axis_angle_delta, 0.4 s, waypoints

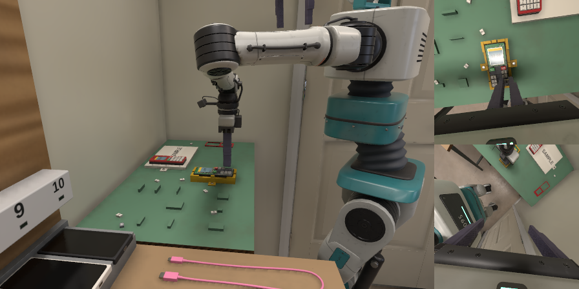R 313 -27 504, -4 -11 -99, 92 -40 1, 128. L 388 246 55, 0 -1 -100, 54 -84 1, 14. Base. Camera -126 938 388, 60 -74 -30, -78 -63 0

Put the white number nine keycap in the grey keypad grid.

right position: 0.0 0.0 0.0
left position: 0.0 0.3 -0.5; rotation: 0.35 0.25 -0.90 1.6; gripper: 1.2
base: 0.0 0.0 0.0
